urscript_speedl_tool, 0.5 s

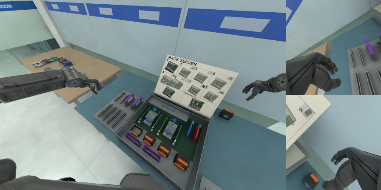R 596 393 377, -1 100 0, 45 1 89, 52, tips 12 7 104, 20 72 105, 6 71 105, -8 34 55, -18 33 50. L -289 417 436, 0 100 0, -8 0 -100, 18, tips 13 -24 104, 20 -54 105, 6 -55 105, -8 -34 56, -18 -33 50. Base. Camera 633, 0 72 69, 100 0 0

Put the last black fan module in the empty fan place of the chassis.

speedl(in_tool([-0.014, 0.016, 0.226, -0.01, 0.00, 0.20]), a=5) # right
rq_move(90) # right
set_thumb([0.000, 0.000, 0.000]) # right
set_index([0.000, 0.000, 0.000]) # right
set_middle([0.000, 0.000, 0.000]) # right
set_ring([0.000, 0.000, 0.000]) # right
set_little([0.000, 0.000, 0.000]) # right
speedl(in_tool([0.000, 0.000, 0.000, 0.00, 0.00, 0.00]), a=5) # left
rq_move(199) # left
set_thumb([0.000, 0.000, 0.000]) # left
set_index([0.000, 0.000, 0.000]) # left
set_middle([0.000, 0.000, 0.000]) # left
set_ring([0.000, 0.000, 0.000]) # left
set_little([0.000, 0.000, 0.000]) # left
set_base([0.000, 0.000, 0.000])
